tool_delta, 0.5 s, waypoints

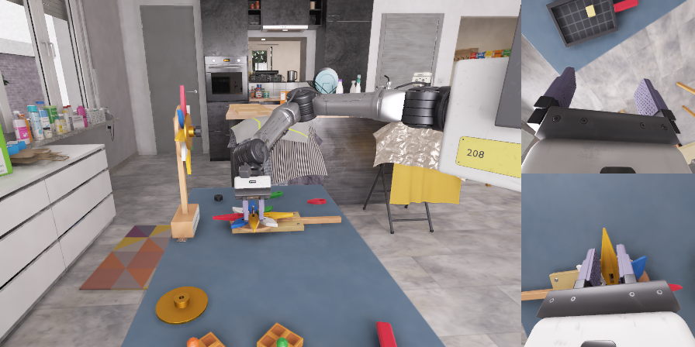R -22 340 712, 4 84 -55, -100 1 -5, 28. L 308 110 203, -24 95 20, 60 -2 80, 94. Base. Camera 1159, 0 30 95, 100 1 0

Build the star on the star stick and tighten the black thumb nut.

R495499506501500499472 B500500500
